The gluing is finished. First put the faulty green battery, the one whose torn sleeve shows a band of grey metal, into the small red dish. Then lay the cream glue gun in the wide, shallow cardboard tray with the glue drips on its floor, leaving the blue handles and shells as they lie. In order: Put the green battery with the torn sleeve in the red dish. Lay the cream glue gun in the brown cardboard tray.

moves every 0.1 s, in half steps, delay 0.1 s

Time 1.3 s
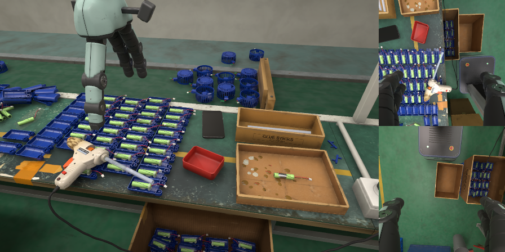C538 R492571247500600500518500598152t500408677i515590678m485590678e427460204 L465562359500600500482500402152t500592677i515409678m485409678e391444346

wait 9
L503502501
L516508501t500496500i500504500m500504500
L537518502t500493500i500508500m500508500
L562532504t500490500i500510500m500510500
L581540508t500490500i500510500m500510500
L595546508t500491500i500510500m500510500
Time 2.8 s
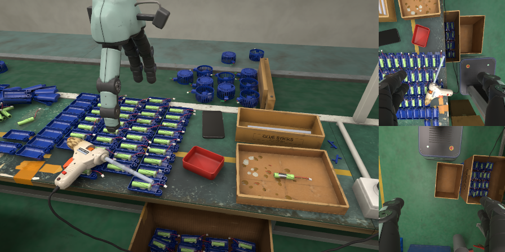C538 R492571247500600500518500598152t500408677i515590678m485590678e427460204 L474567360500600500482500402141t500583677i515419678m485419678e405448350

L600550510t500493500i500510500m500510500
L603554511t500494500i500510500m500510500
L602556514t500494500i500510500m500510500
L603554511t500493500i500511500m500511500
L602552509t500493500i500511500m500511500
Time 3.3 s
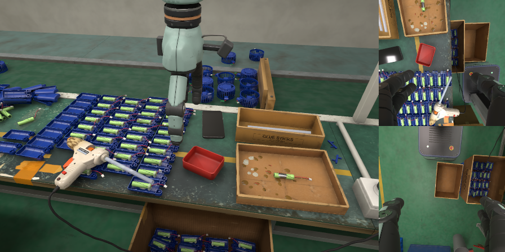C538 R492571247500600500518500598152t500408677i515590678m485590678e427460204 L501581363499600499482499402113t500571677i515435678m485435678e432462355

L600552510t500492500i500511500m500511500
L596556512501498497500t500492500i500511500m500511500
L596562512t500491499i500511497m500511497
L595568508t500491500i500511492m500511492e578588505
L594570506t500491499i500511487m500511487
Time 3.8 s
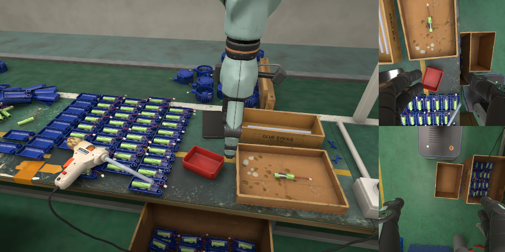C538 R492571247500600500518500598152t500408677i515590678m485590678e427460204 L527596365499600499483499401082t500558677i515453676m485453676e455482356

L590568508t500491500i500510485m500510485
L588568507t500491495i500510490m500510490
L581566508t500490490i500510495m500510495
L568556508t500490486i500510499m500510499
L553540508t500490487i500506500m500506500
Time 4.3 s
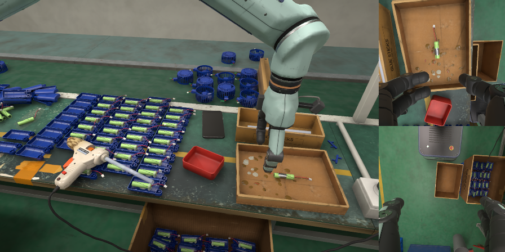C538 R492571247500600500518500598152t500408677i515590678m485590678e427460204 L549614367499600499483499401049t500542669i515470660m485470660e471509353

L529522506t500490492i500505500m500505500
Lt500492497
Lt500493499
Lt500495500
Lt500495500
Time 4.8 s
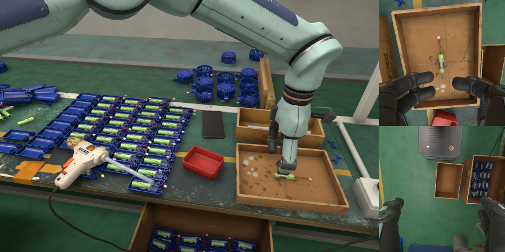C538 R492571247500600500518500598152t500408677i515590678m485590678e427460204 L554618368500600500483500401029t500529659i515477660m485477660e474515351

L504506500t500497500
L513520498
L520538495
L524552495
L522554496
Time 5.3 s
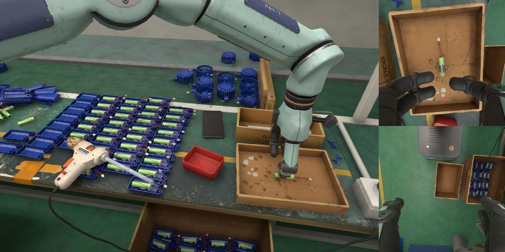C538 R492571247500600500518500598152t500408677i515590678m485590678e427460204 L557623367500600500483500401025t500525659i515477660m485477660e477525349

L513548498
L504538500
L500530500
L500522500
hold
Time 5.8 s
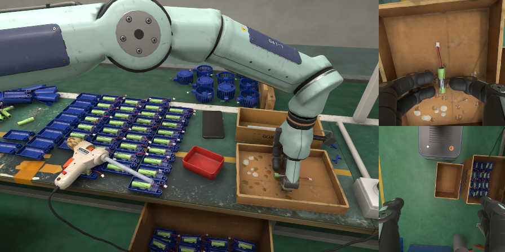C538 R492571247500600500518500598152t500408677i515590678m485590678e427460204 L559634367500600500483500401025t500525659i515477660m485477660e478535348

Lt500499500i500501500m500501500
Lt500496500i500504500m500505500
Li500505500
Lt500496500m500504500
Lt500497500i500504500m500504500
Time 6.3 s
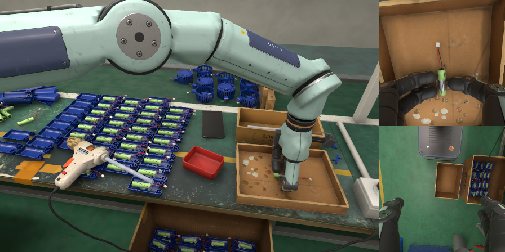C538 R492571247500600500518500598152t500408677i515590678m485590678e427460204 L560634367500600500483500401017t500521658i515482660m485482660e478534348

Lt500497501i500504501m500504501
Lt500497501i500504501m500504501
Lt500496500i500505500m500504500
Lt500501500i500505500m500502500
L497502499t500500499i500501499
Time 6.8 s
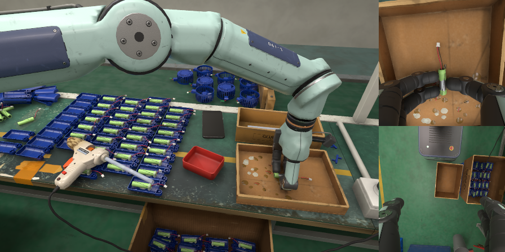C538 R492571247500600500518500598152t500408677i515590678m485590678e427460204 L560634367500600500483500401010t500518659i515486660m485486660e478534348

L499498498t500497499i500501499m500502499
Lt500495497i500502498m500503498
hold
L500498500t500495497i500504498m500504498
Lt500495499
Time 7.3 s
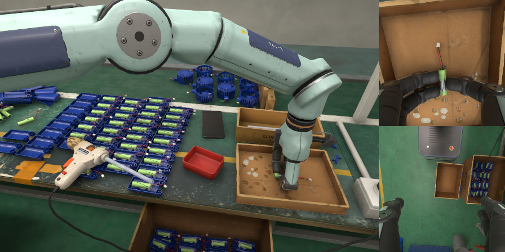C538 R492571247500600500518500598152t500408677i515590678m485590678e427460204 L560634367500600500483500401009t500518658i515486660m485486660e478534348

L500496500
L501496502
L501490502
L501486502
L496472502
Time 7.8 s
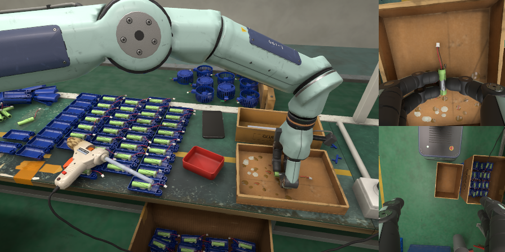C538 R492571247500600500518500598152t500408677i515590678m485590678e427460204 L560632367500600500483500401008t500517659i515486660m485486660e478533348

L487458502
L484448503
L483450506
L489466505
L495484503
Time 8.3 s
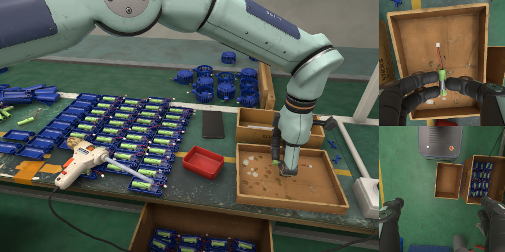C538 R492571247500600500518500598152t500408677i515590678m485590678e427460204 L557621368500600500483500401008t500517659i515486660m485486660e475520350

hold
hold
L484494503500502500500
L463488506500506500500e475450527
L442484512500510500500
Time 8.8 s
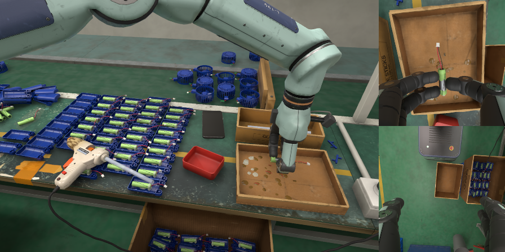C538 R492572247500600500518500598152t500408677i515590678m485590678e427460204 L553620369500600500481500402008t500517659i515486660m485486660e473514353

L425484516500514500500
L413484517500516500500
L405484519500518500500
L401488520498520501500
L402496522499522503500
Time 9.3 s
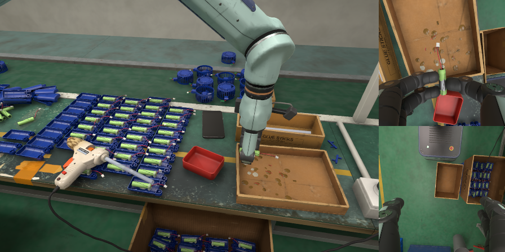C538 R492571247500600500518500598152t500408677i515590678m485590678e427460204 L530616374501600500466501406008t500517659i515486660m485486660e459494362

L405504523499520503500
L411510522499518503500
L424520521499514503500e463484529
L439528516500510500500
L457530512
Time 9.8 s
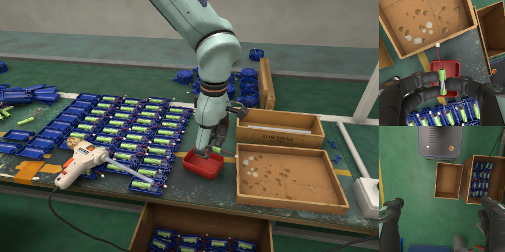C538 R492571247500600500518500598152t500408677i515590678m485590678e427460204 L509620379500600500453500412008t500517659i515486660m485486660e448486369

L471526509
L487516506499500503500
L495506503
hold
Lt500495497i500504499m500504499
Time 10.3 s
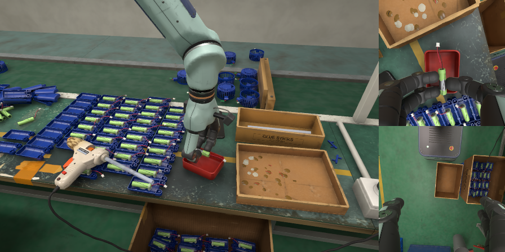C538 R492571247500600500518500598152t500408677i515590678m485590678e427460204 L505624380500600500452500412008t500517659i515486660m485486660e448487370

hold
L502504499
L502512499
L502518499
L502518499
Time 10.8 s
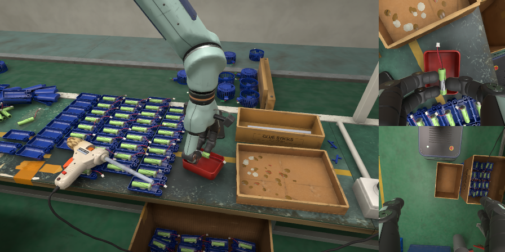C538 R492571247500600500518500598152t500408677i515590678m485590678e427460204 L505626380499600500452500412008t500517659i515486660m485486660e449489370

L503512501t500498498i500502499m500502499
L502506499t500500501i500501500m500501500
Lt500501500i500499500m500499500
hold
Lt500501499i500498500m500498500
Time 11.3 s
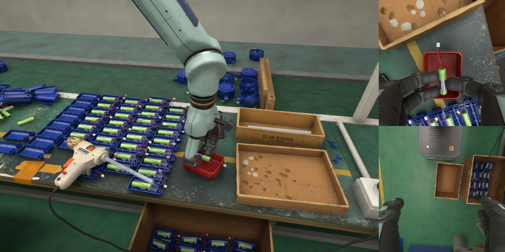C538 R492571247500600500518500598152t500408677i515590678m485590678e427460204 L506628380499600500452500412011t500519659i515485661m485485661e450490371

hold
Lt500505500i500495500m500495500
Lt500503500i500495500m500495500
hold
hold
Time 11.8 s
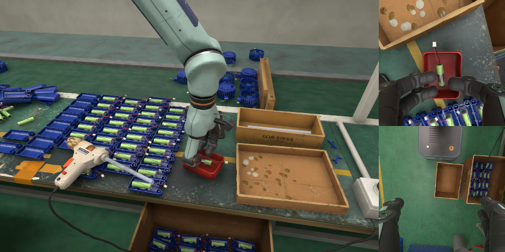C538 R492571247500600500518500598152t500408677i515590678m485590678e427460204 L506628380499600500452500412020t500522659i515480661m485480661e450490371

Li500499499m500499499
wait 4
L499500503
hold
hold
hold
L493478499499506498500
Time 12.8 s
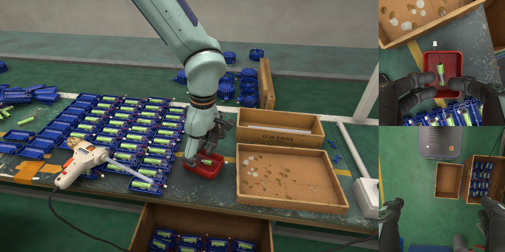C538 R492571247500600500518500598152t500408677i515590678m485590678e427460204 L506628381499600500452500412021t500522659i515479660m485479660e450490371

L483454497497512499500t500502500i500498500m500498500
L468434498496522500500t500505500i500495500m500495500
L452432496493532499500t500508500i500492500m500492500
L438444496493536499500t500511501i500490500m500490500
L429460494493536499500t500510502i500489502m500489502
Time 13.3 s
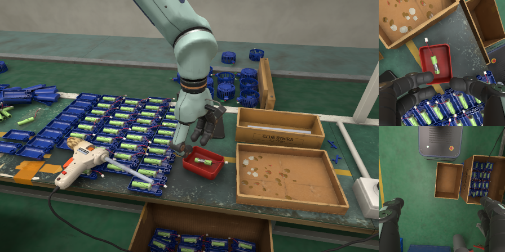C538 R492572247500600500518500598152t500408677i515590678m485590678e427460204 L498615380501600497437498423033t500529659i515473660m485473660e437478372

L426478489493538499500
L425488487490538498500i500496502m500496502
L423492488490538498500
L421490489492536497500
L420488490492536497500
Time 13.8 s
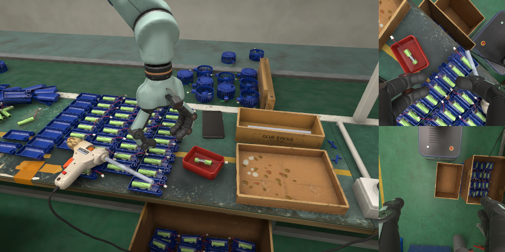C538 R492571247500600500518500598152t500408677i515590678m485590678e427460204 L478610377501599490414496449050t500537661i515464662m485464662e422469374

L419488492492538497500e442478508
L417492493491538495500
L416496491491536495500
L420498490493536494500
L425500491493538494500
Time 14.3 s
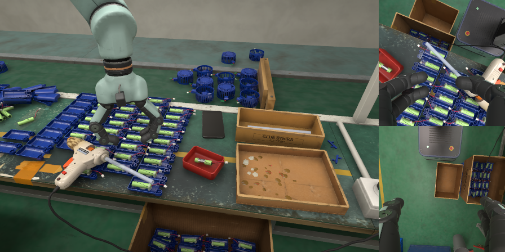C538 R492571247500600500518500598152t500408677i515590678m485590678e427460204 L456607374501599483402498481050t500537661i515464662m485464662e408463374

L423504492490538494500
L422506495492536493500
L421508493492536493500
L424510490492536493500
L426514493492536493500
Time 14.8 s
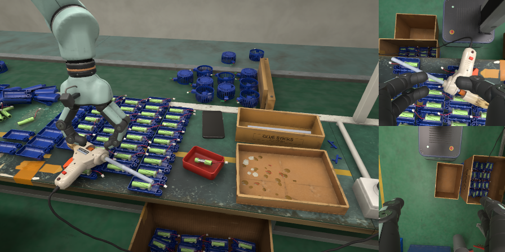C538 R492571247500600500518500598152t500408677i515590678m485590678e427460204 L436609372501597477401504514050t500537661i515464662m485464662e398461375

L429516496494534492500
L442514494494528492500
L458508496496522495500
L478504495497512499500
hold
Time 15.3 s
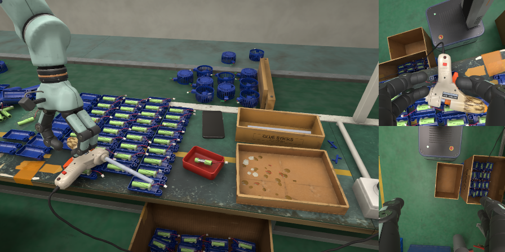C538 R492571247500600500518500598152t500408677i515590678m485590678e427460204 L421612371501596472409512539050t500537661i515464662m485464662e391462377

L500500500500500500500
hold
hold
L498514490
L494532483499500498500
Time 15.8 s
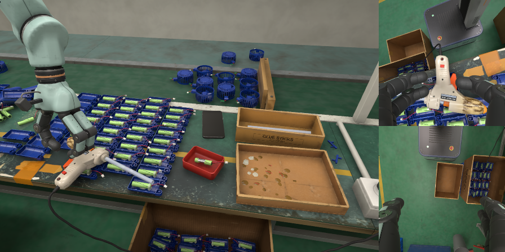C538 R492571247500600500518500598152t500408677i515590678m485590678e427460204 L421612371501596472409512539050t500537661i515464662m485464662e392463378

L492550475e504538540
L494558474
L496554478
L497542484502500499500
L498532487
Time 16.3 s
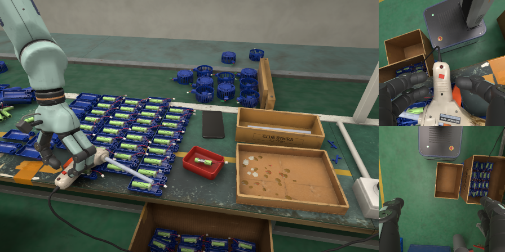C538 R492571247500600500518500598152t500408677i515590678m485590678e427460204 L419625365501596471409513539050t500537661i515464662m485464662e396474388

L499524489
L499512494
hold
hold
L500500500t500498498i500502498m500502498
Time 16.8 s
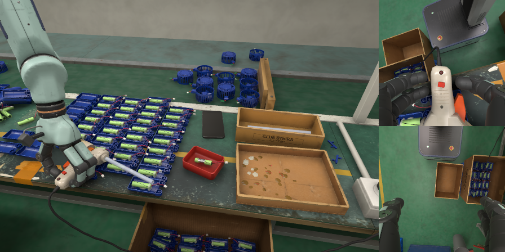C538 R492571247500600500518500598152t500408677i515590678m485590678e427460204 L419630363502596471409513539050t500537661i515464662m485464662e399476389

Lt500494498i500505498m500505498
hold
Lt500497499i500504499m500504499
Lt500498500i500505500m500505500
Lt500496500i500505500m500505500
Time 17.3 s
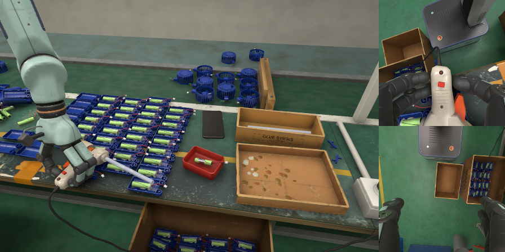C538 R492571247500600500518500598152t500408677i515590678m485590678e427460204 L419630363502596471409513539040t500532658i515469660m485469660e399477389

Lt500495500i500505500m500505500
Lt500497499i500503499m500503499
Lt500491495i500509496m500508496
Lt500484491i500514493m500514493
Lt500482491i500516493m500516493
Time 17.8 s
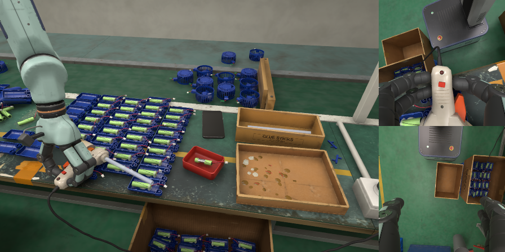C538 R492571247500600500518500598152t500408677i515590678m485590678e427460204 L419630363502596471409513539034t500529658i515473660m485472660e399477389

Lt500482491i500516493m500516493
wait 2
L500494500
L503488501
L504478500
L506470499
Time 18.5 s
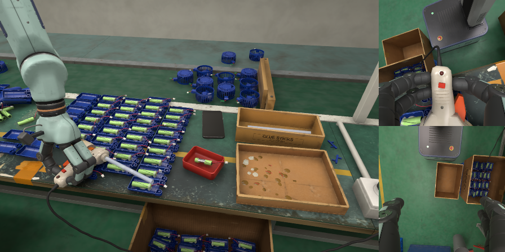C538 R492571247500600500518500598152t500408677i515590678m485590678e427460204 L420628363502596471409513539032t500528658i515473659m485473660e398475388

L506460499
L506454499
L506458499
L506466499
L504480500
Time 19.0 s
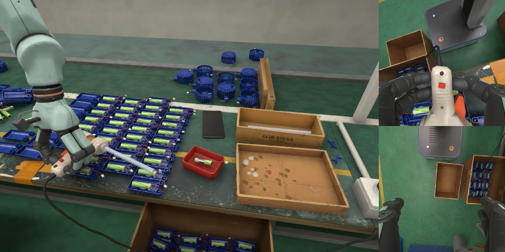C538 R492571247500600500518500598152t500408677i515590678m485590678e427460204 L421618363501596471409513539032t500528658i515473659m485473660e394466381

hold
hold
hold
hold
L519496502502498499500
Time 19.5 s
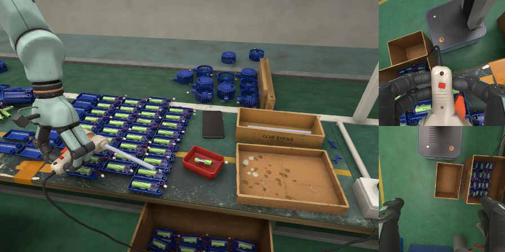C538 R492571247500600500518500598152t500408677i515590678m485590678e427460204 L422617363502596471409513539032t500528658i515473659m485473660e393466380

L541492503502496499500
L563488506502494499500
L578484505502492499500
L591482505502490499500
L602480505501490497500
